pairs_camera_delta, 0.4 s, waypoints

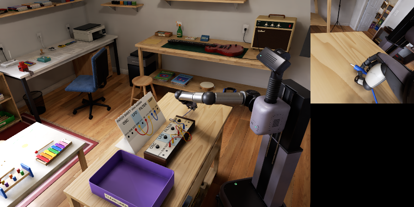R 299 45 1903, 12 62 77, 97 8 -22, 1, tips 15 28 90, 16 45 91, 6 37 54, -8 34 49. Base. Camera 1068, -4 -85 -52

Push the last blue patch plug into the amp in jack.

position x=+0 y=-1 z=-1 rotation rx=+0.0 ry=+0.1 rz=+0.0 grip=-1 thumb thumb_x=+2 thumb_y=+10 thumb_z=-5 index index_x=+2 index_y=-10 index_z=-6 middle middle_x=+0 middle_y=+0 middle_z=-2 ring ring_x=+0 ring_y=+1 ring_z=-1 | base forward=+0 left=+0 turn_left=+0.0
